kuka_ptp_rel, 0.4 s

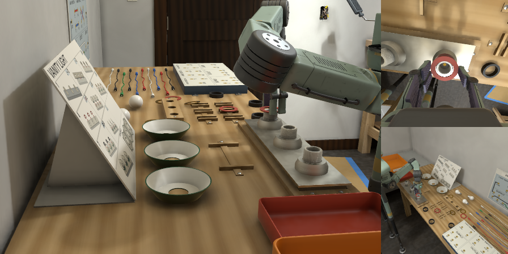R joints -14 103 66 132 62 99 57, 400 -256 939, -3 3 -100, 0 -100 -3, 59. Torso joints 603. Base. Camera 917 809 1253, -24 -92 -31, -97 25 1

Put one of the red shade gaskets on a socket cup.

PTP_REL {A1 -0.22, A2 -1.38, A3 2.68, A4 1.59, A5 2.70, A6 -1.45, A7 -0.22}
GRIP(55.8)
